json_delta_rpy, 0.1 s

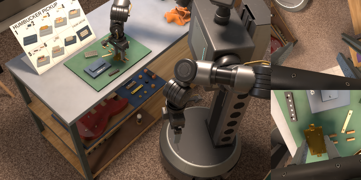R 498 -211 62, 0 1 -100, 62 -79 0, 40. L 348 434 295, 0 0 -100, 0 100 0, 110. Camera 546 1049 1301, -6 -63 -78, -99 13 -3

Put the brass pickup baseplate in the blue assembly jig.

{"right": {"position": {"x": 26.7, "y": 7.9, "z": 0.3}, "grip": 0.31}}
